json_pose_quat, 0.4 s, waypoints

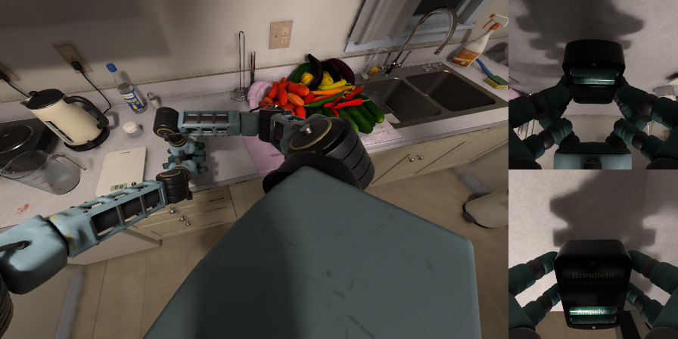R 519 -279 61, 13 -12 -98, -71 -70 0, 56, tips 18 -36 120, 19 36 121, -19 36 121, -19 -36 121. L 481 -241 94, 54 -54 -64, 71 71 0, 40, tips 19 28 112, 19 -28 112, -19 -28 112, -19 28 112. Camera 90 -62 615, 28 -46 -84, -86 -51 0
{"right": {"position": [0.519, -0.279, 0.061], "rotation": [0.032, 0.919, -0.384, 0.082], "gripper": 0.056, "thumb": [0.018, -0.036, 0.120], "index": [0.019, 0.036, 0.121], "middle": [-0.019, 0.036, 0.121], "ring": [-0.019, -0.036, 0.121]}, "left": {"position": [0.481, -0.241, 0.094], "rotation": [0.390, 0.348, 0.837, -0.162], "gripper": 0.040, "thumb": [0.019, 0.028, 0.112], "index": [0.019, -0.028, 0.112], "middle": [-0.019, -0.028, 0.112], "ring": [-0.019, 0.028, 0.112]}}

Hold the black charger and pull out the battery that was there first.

{"right": {"gripper": 0.041, "thumb": [0.019, -0.005, 0.107], "index": [0.019, -0.009, 0.095], "middle": [-0.019, -0.009, 0.096], "ring": [-0.019, 0.008, 0.095]}, "left": {"position": [0.493, -0.251, 0.075], "rotation": [0.391, 0.349, 0.837, -0.158], "thumb": [0.019, 0.029, 0.112]}}
